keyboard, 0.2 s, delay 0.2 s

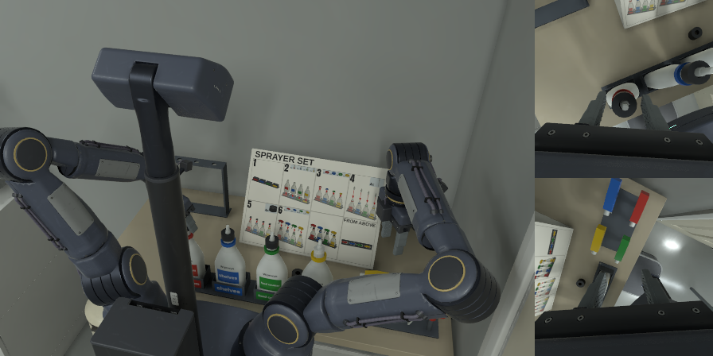R 283 753 831, 0 100 0, 23 0 -97, 52. L -223 825 985, 22 94 25, 75 0 -66, 52. Base. Camera 1891, 0 57 82, 100 1 0

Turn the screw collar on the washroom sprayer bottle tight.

L> a1 f1 w1 k4 q13 j1
